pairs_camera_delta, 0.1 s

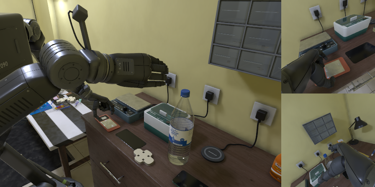R 1 -65 521, 18 4 98, 98 -5 -17, 96, tips 15 -12 123, 21 106 124, 4 106 125, -13 107 122, -28 104 102. L -185 117 1026, 23 96 14, -79 26 -55, 43, tips 15 -7 119, 15 -86 120, 6 -43 74, -10 -40 66, -21 -39 60. Camera 606, 0 -90 -44

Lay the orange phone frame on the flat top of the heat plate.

R: position x=+0 y=+0 z=+0 rotation rx=+0.0 ry=+0.0 rz=+0.1 | L: position x=+3 y=+6 z=+5 thumb thumb_x=+0 thumb_y=+0 thumb_z=+0 index index_x=+0 index_y=+0 index_z=+0 middle middle_x=+0 middle_y=+0 middle_z=+0 ring ring_x=+0 ring_y=+0 ring_z=+0 little little_x=+0 little_y=+0 little_z=+0
